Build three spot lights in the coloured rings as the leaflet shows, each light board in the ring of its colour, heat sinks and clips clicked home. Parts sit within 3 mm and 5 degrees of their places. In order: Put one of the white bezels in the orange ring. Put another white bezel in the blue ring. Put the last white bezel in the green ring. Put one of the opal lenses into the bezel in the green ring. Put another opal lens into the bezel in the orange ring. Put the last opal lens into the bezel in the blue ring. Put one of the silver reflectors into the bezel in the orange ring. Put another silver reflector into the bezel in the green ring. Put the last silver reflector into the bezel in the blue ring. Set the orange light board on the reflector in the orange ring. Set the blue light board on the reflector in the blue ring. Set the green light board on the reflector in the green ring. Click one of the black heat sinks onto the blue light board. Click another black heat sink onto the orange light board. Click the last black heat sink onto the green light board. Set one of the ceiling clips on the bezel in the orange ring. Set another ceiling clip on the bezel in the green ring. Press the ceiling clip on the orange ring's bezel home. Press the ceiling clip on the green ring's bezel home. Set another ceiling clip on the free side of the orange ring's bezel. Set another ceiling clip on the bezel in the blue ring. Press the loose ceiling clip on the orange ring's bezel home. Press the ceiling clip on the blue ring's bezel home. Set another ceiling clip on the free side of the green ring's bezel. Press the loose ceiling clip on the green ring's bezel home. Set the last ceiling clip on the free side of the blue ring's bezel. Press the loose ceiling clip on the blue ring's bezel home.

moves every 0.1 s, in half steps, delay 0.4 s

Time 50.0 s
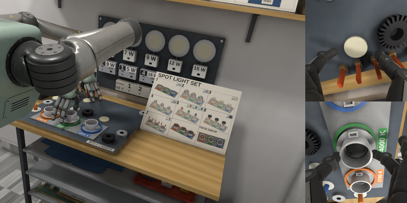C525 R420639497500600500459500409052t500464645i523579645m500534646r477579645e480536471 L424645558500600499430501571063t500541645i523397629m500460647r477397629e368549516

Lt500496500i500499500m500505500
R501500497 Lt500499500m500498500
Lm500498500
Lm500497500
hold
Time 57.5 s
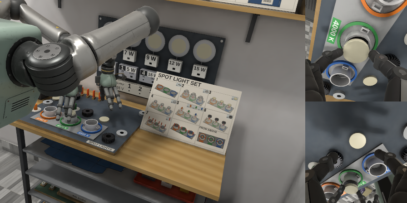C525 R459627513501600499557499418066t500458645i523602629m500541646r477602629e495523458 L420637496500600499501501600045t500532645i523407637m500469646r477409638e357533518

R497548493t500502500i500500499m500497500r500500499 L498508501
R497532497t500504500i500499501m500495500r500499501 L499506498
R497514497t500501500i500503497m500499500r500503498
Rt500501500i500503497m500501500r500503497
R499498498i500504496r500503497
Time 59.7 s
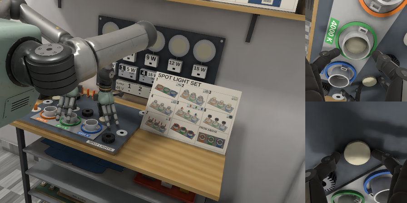C525 R458649511500600500557500418056t500462645i523599633m500536646r477600632e494536462 L420638497500600499501501600056t500538645i523403634m500464646r477401632e356533518

L445496585500536500500e447482501
L445500585500538500500e455486500
L444502588502538499500
L445506587502538499500
L444510588503538501500
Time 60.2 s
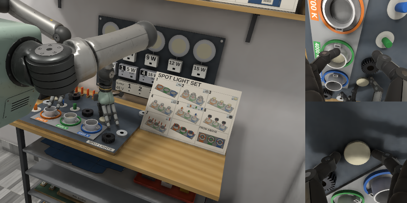C525 R458649511500600500557500418056t500462645i523599633m500536646r477600632e494536462 L408632514500600499527501596057t500538645i523402633m500464646r477398629e342528519

L445514585503538501500
L448518578500536500500e481528507
L455524568500530500500e483544511
Rt500500501 L467528549502520499500e491542510
L482528526502512499500
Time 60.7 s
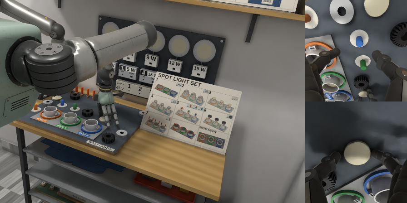C525 R458649511500600500557500418056t500462645i523599633m500536646r477600632e494536462 L393634539500600499559501580057t500538645i523402633m500464646r477398629e330526519

L494520507
L499508498
hold
hold
hold
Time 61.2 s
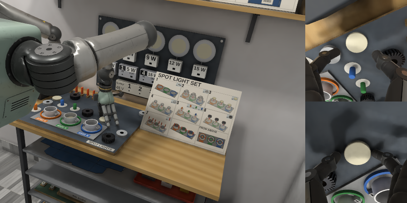C525 R458649511500600500557500418055t500463645i523599633m500536646r477600632e495536462 L383641555500600499577501564057t500538645i523402633m500464646r477398629e326534521

hold
hold
Rt500499499 L501498497
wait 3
Rt500501500m500498500r500503497 L501512497
Rt500505500m500495500 L501524497
L501528497
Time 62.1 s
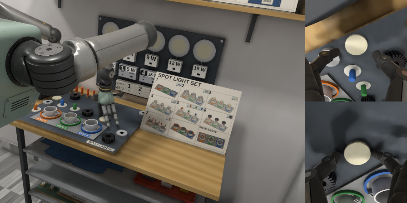C525 R458649511500600500557500418056t500463645i523599633m500536646r477600632e495536462 L383642555500600499577501564057t500538645i523402633m500464646r477398629e326535521

Rm500495500 L499526498
Rt500505500m500495500 L499520498
Rm500495500 L499512498
Rt500505500m500495500
R500502496t500501500i500504497m500499500 L499502496
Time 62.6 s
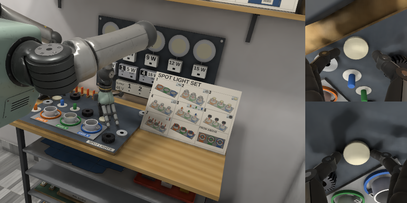C525 R458649511500600500557500418051t500464645i523599633m500533646r477599632e494536462 L383648555500600499577501564057t500538645i523402633m500464646r477398629e327537522

Rt500503500i500502498m500495499r500502498
Ri500499500r500499500 Lm500499501
Ri500497502r500499501
Rt500504499i500494505
R499500498r500501499 Lt500498500m500501501
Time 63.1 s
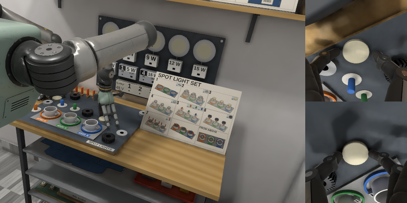C525 R458649511500600500557500418046t500466645i523599632m500530647r477599632e494536462 L383650555500600499577500564057t500538645i523402633m500464646r477398629e327539522

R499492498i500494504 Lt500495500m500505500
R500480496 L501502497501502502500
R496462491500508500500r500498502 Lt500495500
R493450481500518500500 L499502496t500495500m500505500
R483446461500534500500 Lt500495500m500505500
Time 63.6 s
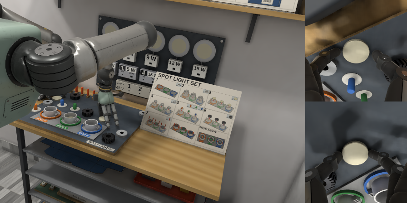C525 R458649511500600500557500418045t500466645i523595636m500529646r477596635e494536462 L383650555500600499577501564056t500538645i523402633m500464646r477398629e328539522

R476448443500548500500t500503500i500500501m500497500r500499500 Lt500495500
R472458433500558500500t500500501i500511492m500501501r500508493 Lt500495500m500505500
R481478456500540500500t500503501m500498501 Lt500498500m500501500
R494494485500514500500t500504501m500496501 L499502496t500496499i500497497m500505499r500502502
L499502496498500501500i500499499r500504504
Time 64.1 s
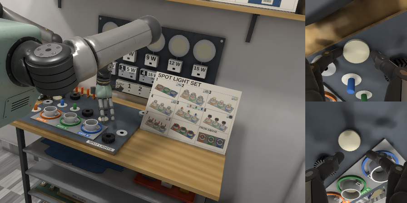C525 R456639507500600500544500410039t500469644i523591637m500525646r477595636e497530458 L384650555499600500577501563049t500535645i523402633m500468646r477398629e328539522

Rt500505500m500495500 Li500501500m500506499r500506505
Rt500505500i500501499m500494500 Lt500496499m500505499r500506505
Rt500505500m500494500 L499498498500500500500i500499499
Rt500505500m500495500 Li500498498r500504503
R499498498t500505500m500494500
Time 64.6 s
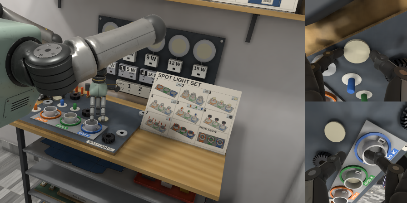C525 R452633498500600500517500402030t500473645i523602630m500521647r477602629e501529454 L384650555499600499577501563046t500534645i523403634m500470646r477400631e328539522

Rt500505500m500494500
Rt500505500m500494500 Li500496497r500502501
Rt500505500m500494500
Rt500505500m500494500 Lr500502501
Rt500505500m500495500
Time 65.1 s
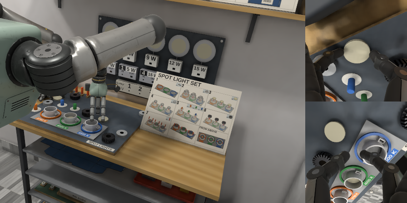C525 R452633498500600500518500402017t500479645i523602629m500514647r477602629e501529454 L383650555499600499577501563045t500533645i523408638m500470646r477406636e328539522

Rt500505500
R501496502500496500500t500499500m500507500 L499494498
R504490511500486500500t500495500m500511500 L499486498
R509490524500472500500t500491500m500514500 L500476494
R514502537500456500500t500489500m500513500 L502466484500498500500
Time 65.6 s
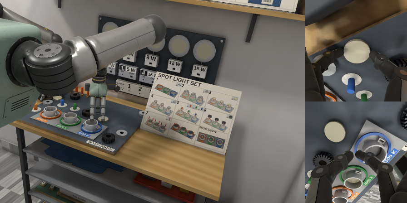C525 R452633498500600500518500402001t500487645i523603629m500505647r477602629e501529454 L383650555499600499577501563045t500533645i523406636m500470646r477409638e328539522

R515516546500448500500t500488500m500513500 L506458470500496500500
R516530543499450498500t500487500m500512500 L507456452500492500500
R512536532500462500500t500487500m500512500 L511458434500490500500
R506534517502478499500t500488500m500511500 L514464418500488500500
R502524506502492499500 L518470407500486500500
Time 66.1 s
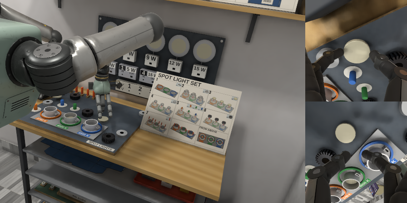C525 R454633505500600500543500410023t500479645i523603629m500520647r477602629e499528456 L384644553499600499577501564045t500533645i523406636m500470646r477409638e327536522

L519476405500486500500e503486497
R501500497 L519482405500486500500e510488498
Rt500499500 L519490403500484500500e515494501
L518498407500486500500
L515508421500488500500
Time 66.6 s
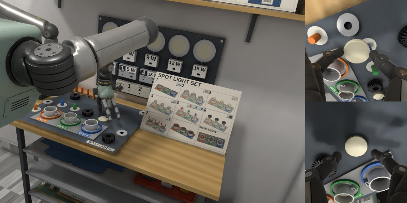C525 R457641511500600499563499423054t500464645i523603629m500535647r477602629e495532461 L388634533500600500569500572045t500533645i523406636m500470646r477409638e322531520

L510516443497492499500
L507522467497496499500
L503520486
L500508496500498500500
hold
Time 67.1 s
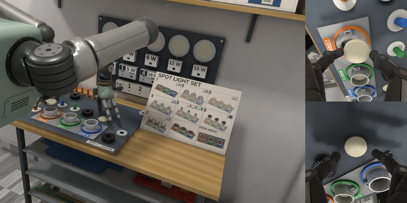C525 R457641511501600500563499422056t500463645i523603629m500536647r477602629e495532461 L392633511500600501560499580045t500533645i523406636m500470646r477409638e326530520

hold
hold
hold
hold
R501500497
hold
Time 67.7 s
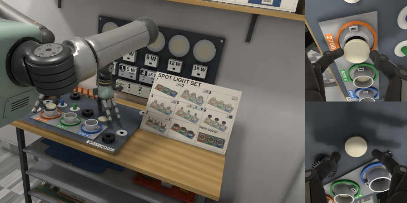C525 R457641511501600500563499422056t500463645i523603629m500536647r477602629e495532461 L393637506500600500558500581045t500533645i523406636m500470646r477409638e329532521

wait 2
R497510499 L497504499
R496522500500498500500 L497510499
R497528499 L497510499
R497526499 L499508498
R499518498 L499506498
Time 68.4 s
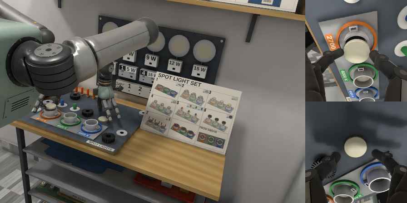C525 R457642511501600500563499422056t500463645i523603629m500536647r477602629e495532461 L393637506500600500558500581045t500533645i523406636m500470646r477409638e329532521

R499512496 L499504498
R499506498 L499502498
hold
hold
hold
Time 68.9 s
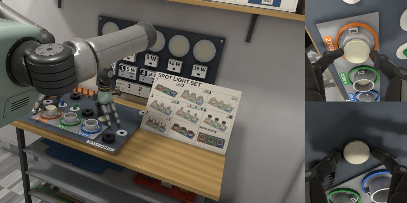C525 R457649511501600500564499423056t500463645i523603629m500536647r477602629e494536462 L393640506500600500558500581045t500533645i523406636m500470646r477409638e329534521

Rt500499500m500499500
Rt500503500m500496500 Lt500498500i500499499m500503500
R501500497t500505500m500495500 L499498498t500499500i500499500m500500501
Lt500501500m500499500
Rt500505500m500495500 Lt500501500i500499499
Rt500505500m500494500 Lt500502500i500499500m500499499
Rt500505500 Lt500502500
Rt500505500m500494500 Lt500505500i500499499m500494500r500498499
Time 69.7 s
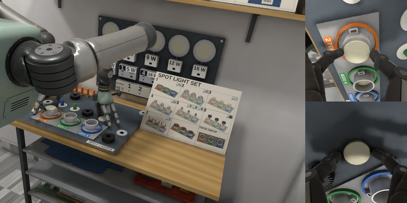C525 R457649511500600500564499423054t500464645i523603629m500536647r477602629e494537462 L393640506500600500558500581046t500534645i523407637m500470647r477409638e329534521

Rt500502499m500496499 Lt500504500i500496497r500493495
Rt500503499i500496503m500494498r500496503 Li500495496r500492494
Ri500494505r500494505 Li500496497r500492494
Rt500504499i500494505m500494499r500494505 Li500496497
Ri500495504r500495504 Li500496496r500497497
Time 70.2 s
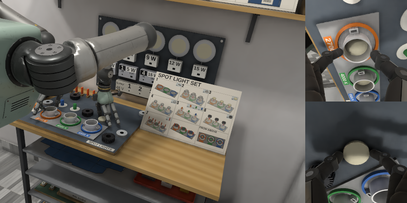C525 R457649511500600500564500423047t500467645i523603629m500532647r477602629e494537462 L393640506500600500558500581050t500536645i523406637m500468646r477408638e329534521

Ri500494504r500494504 L499498498i500496496
R499494496 L499492498r500499499
R499486496 L499484498i500498498
R498470494500504500500e499480496 L495476508500504500500r500497498
R495456487500512500500e503472490 L487468522500508500500r500496497
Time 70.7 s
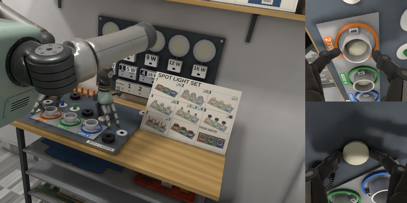C525 R457649511500600500564500423046t500467645i523596634m500531647r477596634e495537462 L393640506500600500558500581057t500538645i523402633m500464646r477398630e329534522

R489448472500526500500e513474482 L478472543500514500500r500498498
R481446451500542500500i500499501r500499501e522478474 L467480564502522499500
R478452436500556500500e522484474 L457494578500526500500r500499499
R471464425500564500500e521492477 L454504588500528500500
R472480427500566500500e517500483 L456518585500528500500
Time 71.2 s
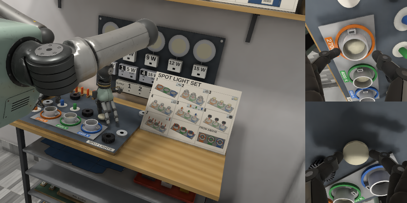C525 R456643510500600500560499420046t500467645i523592637m500531647r477592637e495533461 L391635509500600500560500580057t500539645i523404635m500464646r477399630e326531521

R476496436500558500500e517506487 L463530572502524499500
R483510449500544500500 L474536550503518501500
R489522472498526501500 L488532524
R495522487498512501500 L496524506
L500510500
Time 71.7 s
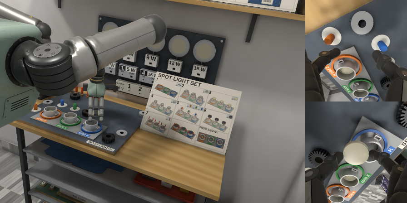C525 R450632493500600500513500401046t500467645i523591638m500531647r477591638e502529454 L381635530500600499577500563057t500539645i523404635m500464646r477399631e315531519

hold
hold
L500498496500502500500
hold
hold
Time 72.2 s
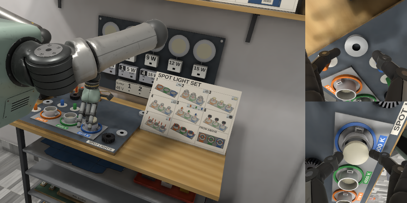C525 R447636486500600499490499401046t500467645i523591638m500531647r477591638e503532454 L377643538500600500582500557057t500539645i523404635m500464646r477399631e314535520

R501504497
R503508497 L499498498
R503510497
R501508497
R499506498
